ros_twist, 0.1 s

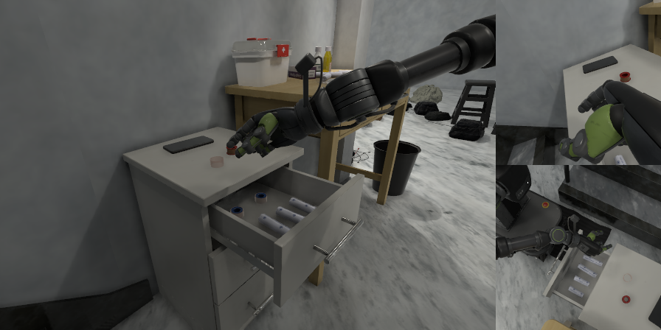R 550 -54 710, 34 79 -51, 88 -46 -12, 32, tips 16 18 113, 17 83 113, 7 49 71, -12 46 64, -26 44 58. Camera 217 262 876, 64 -66 -41, -73 -69 -3

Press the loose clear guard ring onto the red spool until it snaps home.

twist: {linear: {x: 0.171, y: -0.132, z: -0.059}, angular: {x: -0.38, y: -0.09, z: 0.04}}
gripper: {position: 0.031}
thumb: {thumb_x: -0.004, thumb_y: -0.040, thumb_z: 0.016}
index: {index_x: -0.004, index_y: 0.040, index_z: 0.000}
middle: {middle_x: 0.000, middle_y: 0.010, middle_z: 0.010}
ring: {ring_x: 0.005, ring_y: 0.000, ring_z: 0.014}
little: {little_x: 0.000, little_y: 0.000, little_z: 0.000}
